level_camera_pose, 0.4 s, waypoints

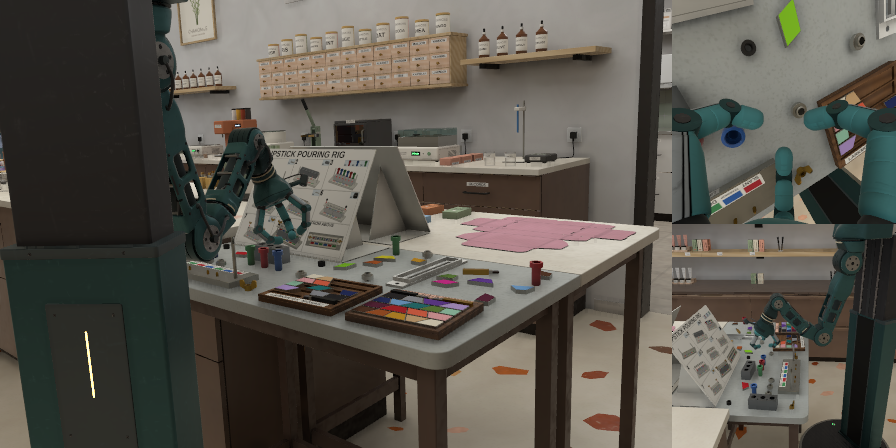R -113 281 1372, 37 91 -21, -2 -21 -98, 43, tips 0 -30 137, 26 15 136, -26 15 137. Base. Camera 362, -1 18 98, 100 5 0
R472570593537591479498479402043t500500500i500500500m500500500 B500500500

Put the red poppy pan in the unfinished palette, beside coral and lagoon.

R451571628549586486516475404044t500499500
